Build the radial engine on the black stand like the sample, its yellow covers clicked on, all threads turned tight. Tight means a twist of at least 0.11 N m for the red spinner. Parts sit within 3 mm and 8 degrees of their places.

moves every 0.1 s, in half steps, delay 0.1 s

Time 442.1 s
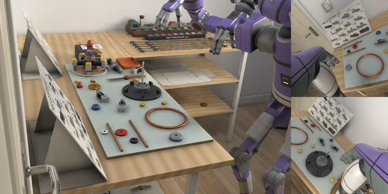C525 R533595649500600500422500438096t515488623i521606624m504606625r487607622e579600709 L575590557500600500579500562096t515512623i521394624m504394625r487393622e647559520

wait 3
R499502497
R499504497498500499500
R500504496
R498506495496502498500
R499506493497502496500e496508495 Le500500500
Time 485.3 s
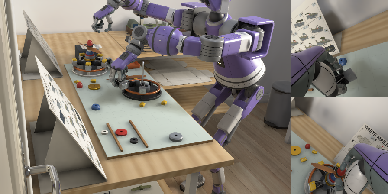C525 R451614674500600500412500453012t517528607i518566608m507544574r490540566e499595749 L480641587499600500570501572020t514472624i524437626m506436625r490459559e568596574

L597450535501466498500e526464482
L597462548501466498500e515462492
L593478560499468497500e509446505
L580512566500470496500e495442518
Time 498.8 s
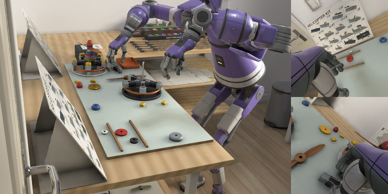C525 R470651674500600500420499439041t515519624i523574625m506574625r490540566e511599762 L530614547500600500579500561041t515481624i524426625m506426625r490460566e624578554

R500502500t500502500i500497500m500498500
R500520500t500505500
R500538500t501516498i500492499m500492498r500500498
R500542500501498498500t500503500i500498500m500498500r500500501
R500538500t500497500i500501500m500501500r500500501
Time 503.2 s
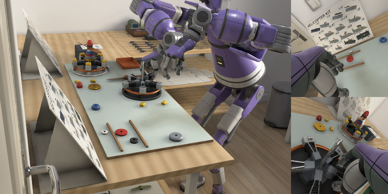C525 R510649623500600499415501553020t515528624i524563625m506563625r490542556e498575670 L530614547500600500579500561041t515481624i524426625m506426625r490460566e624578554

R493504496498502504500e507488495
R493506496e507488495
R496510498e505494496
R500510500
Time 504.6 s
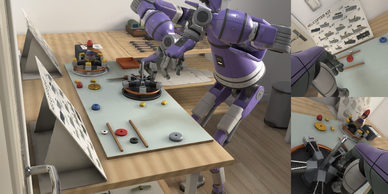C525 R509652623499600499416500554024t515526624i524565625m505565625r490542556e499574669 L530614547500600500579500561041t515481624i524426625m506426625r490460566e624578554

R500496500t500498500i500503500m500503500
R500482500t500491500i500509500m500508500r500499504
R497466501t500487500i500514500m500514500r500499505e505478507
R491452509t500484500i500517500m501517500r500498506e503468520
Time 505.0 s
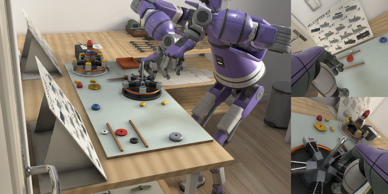C525 R509650623499600499416500554031t515523624i524569625m506569625r490542557e499573669 L530614547500600500579500561041t515481624i524426625m506426625r490460566e624578554

R477446517500502500500t500487500i500514500m501514500r500499506e496466537
R443454530500506500500i500508500
R410470540501508498500
R388490534501510498500
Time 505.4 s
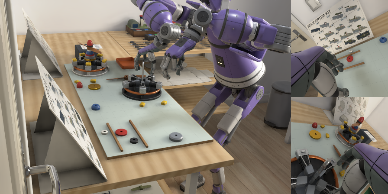C525 R503640626499600498417500555065t514506624i524587625m506587625r490540565e498567677 L530614547500600500579500561041t515481624i524426625m506426625r490460566e624578554

R381506522502512501500
R375520507502512501500e486522517
R379526491500512500500e491526495
R381534476500512500500e496536470
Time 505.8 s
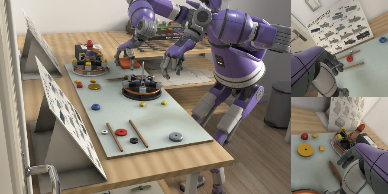C525 R479640631500600500422500562067t515505624i524588625m507587625r490540565e493570687 L530614547500600500579500561041t515481624i524426625m506426625r490460566e624578554

R388538464501510503500r500500501
R402538454501508503500
R423538449499508502500
R451534457
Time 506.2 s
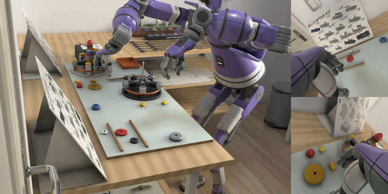C525 R455648625501600501427500568067t515505624i524588625m507587625r490540566e493580678 L530614547500600500579500561041t515481624i524426625m506426625r490460566e624578554

R476526473
R490514485
L500500500
R501500498499500502500
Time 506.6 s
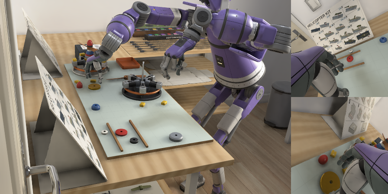C525 R447653619501600500429500570067t515505624i524588625m507587625r490540566e495587669 L530614547500600500579500561041t515481624i524426625m506426625r490460566e624578554

hold
hold
R501520498
R503538499
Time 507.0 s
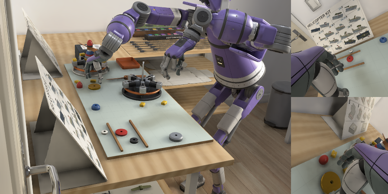C525 R447653619500600500429500570067t515505624i524588625m507587625r490540566e495587669 L530614547500600500579500561041t515481624i524426625m506426625r490460566e624578554

R502544501
R500536500e501516489
R500520500500502500500
R501506498
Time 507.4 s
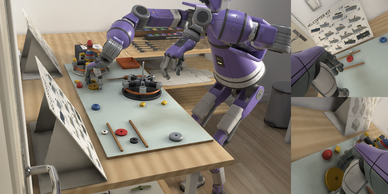C525 R448661619500600500429500570067t515505624i524588625m507587625r490540566e495591668 L530614547500600500579500561041t515481624i524426625m506426625r490460566e624578553

hold
hold
Rt500507500i500495500m500495500
R500502500
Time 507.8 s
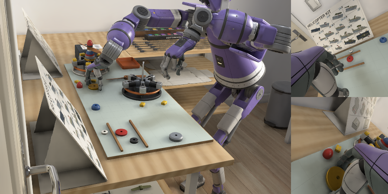C525 R448661619499600500429499571068t515505624i524587625m507588625r490540566e496592667 L530614547500600500579500561041t515481624i524426625m506426625r490460566e624578554

Ri500495500
Rt500506500i500495500m500495500
Ri500495500m500495500
Rt500505500i500495500
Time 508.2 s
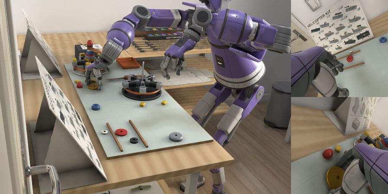C525 R448661619500600500429500571057t515511624i524582625m507584625r490540566e496592667 L530614547500600500579500561041t515481624i524426625m506426625r490460566e624578554

Rt501500500i500499500m500495500
Rm500495500
hold
R502500501m500495500
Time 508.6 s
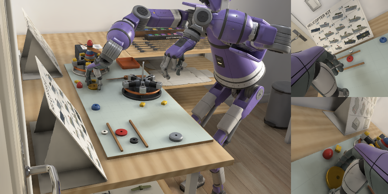C525 R448661619500600500429500571055t515511624i524581625m507581625r490540566e496592667 L530614547500600500579500561041t515481624i524426625m506426625r490460566e624578554

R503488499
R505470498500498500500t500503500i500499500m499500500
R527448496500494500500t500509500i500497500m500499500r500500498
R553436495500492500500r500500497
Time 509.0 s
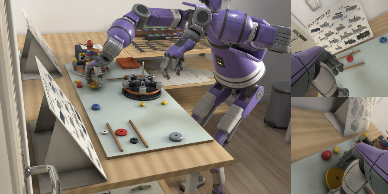C525 R449657619500600500428500570054t515511624i524580625m506580625r490540566e496590668 L530614547500600500579500561041t515481624i524426625m506426625r490460566e624578553

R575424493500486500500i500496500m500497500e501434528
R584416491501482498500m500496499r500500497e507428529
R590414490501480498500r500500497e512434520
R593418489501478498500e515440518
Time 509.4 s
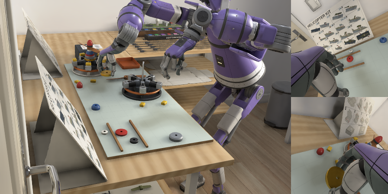C525 R465641617499600500421500561050t515514624i524579626m506579625r490540563e496577673 L530614547500600500579500561041t515481624i524426625m506426625r490460566e624578554

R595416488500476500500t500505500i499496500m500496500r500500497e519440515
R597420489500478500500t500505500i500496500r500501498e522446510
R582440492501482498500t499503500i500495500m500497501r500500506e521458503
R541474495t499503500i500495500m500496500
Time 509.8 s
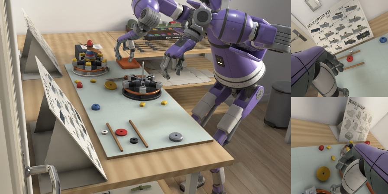C525 R484624615499600499412499548037t516522624i524574625m506574625r490541560e499564677 L530614547500600500579500561041t515481624i524426625m506426625r490460566e624578554

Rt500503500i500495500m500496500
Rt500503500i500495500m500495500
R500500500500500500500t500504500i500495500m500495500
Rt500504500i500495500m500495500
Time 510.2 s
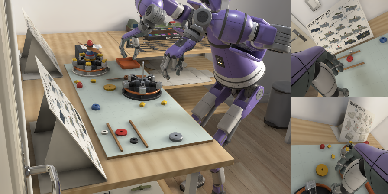C525 R487622614500600500411500546029t515525624i524567625m506569625r490540566e501562676 L530614547500600500579500561041t515481624i524426625m506426625r490460566e624578554

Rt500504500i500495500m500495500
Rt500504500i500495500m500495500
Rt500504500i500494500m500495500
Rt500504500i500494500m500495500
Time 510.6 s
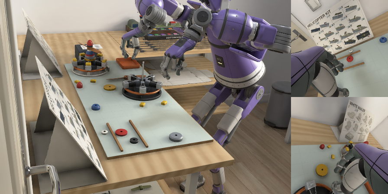C525 R488622614499600500411499546018t515529624i524561626m506563625r490540566e501562676 L530614547500600500579500561041t515481624i524426625m506426625r490460566e624578554

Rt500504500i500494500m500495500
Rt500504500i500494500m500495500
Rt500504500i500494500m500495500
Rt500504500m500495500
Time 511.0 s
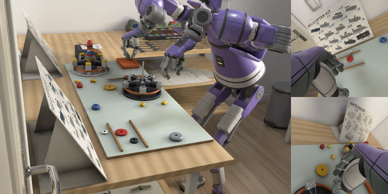C525 R488622614499600500411499546006t515534624i524554626m506557625r490540566e501562676 L530614547500600500579500561041t515481624i524426625m506426625r490460566e624578554

Rt500504500m500495500
R495504502t500497500i500512501m500507500
R485512503t500490500i500516500m500514500
R469530506t500484500i500519500m500519500
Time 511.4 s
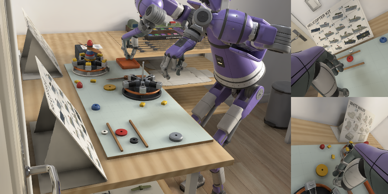C525 R487622615499600500411499546006t515536624i524556627m506556625r490540566e501562676 L530614547500600500579500561041t515481624i524426625m506426625r490460566e624578554

R451552510500502500500t500482500i500518499m500519500
R440574515500504500500t500481500i500518499m500518500
R435588515500504500500t500483500i500517499m500516500e477546504
R438590514500504500500e481546501
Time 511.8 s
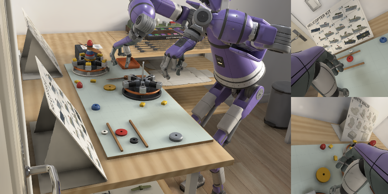C525 R476635617500600500412500547051t515514625i524580626m506580625r490540566e497568678 L530614547500600500579500561041t515481624i524426625m506426625r490460566e624578554

R446580511
R458568509500502500500m500502500
R477544505
R491526504
